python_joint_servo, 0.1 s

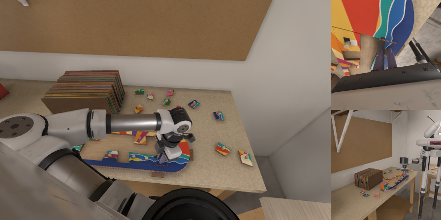R joints -93 101 99 144 88 93 -12, 454 151 44, -23 19 -96, -63 -78 -1, 10. Torso joints 683. Base. Head 25 47. Camera 242 34 594, 62 29 -73, 42 -91 0
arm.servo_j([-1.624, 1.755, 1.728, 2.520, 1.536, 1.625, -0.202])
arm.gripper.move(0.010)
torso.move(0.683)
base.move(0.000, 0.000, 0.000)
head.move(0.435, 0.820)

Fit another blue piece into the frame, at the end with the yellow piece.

arm.servo_j([-1.621, 1.750, 1.742, 2.519, 1.550, 1.621, -0.205])
arm.gripper.move(0.000)
